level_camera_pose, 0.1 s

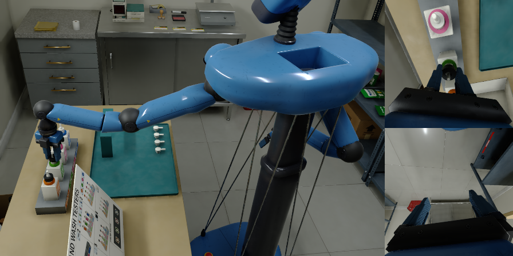R 479 1142 1510, -22 85 47, -90 0 -43, 94. L -497 1005 1156, 0 100 0, 97 0 -23, 33. Base. Camera 1160, 4 58 81, 100 -7 0
R620786627478585547410500457094 L376751539500600500597500477033 B500500500

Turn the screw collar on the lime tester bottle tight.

L376751539500600500577500436000
